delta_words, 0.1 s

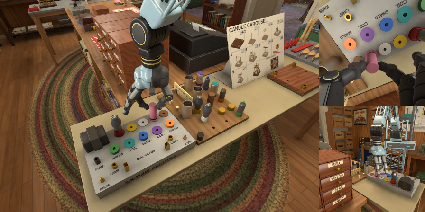R -40 441 483, -3 100 0, -100 -3 1, 23, tips 0 -24 174, 30 100 175, 0 23 177, -30 100 175. Camera 560, -2 68 73, 100 3 0

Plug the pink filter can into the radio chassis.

R up 1 tipaway 0 open 1t500500500i500500500m500500500r500500500
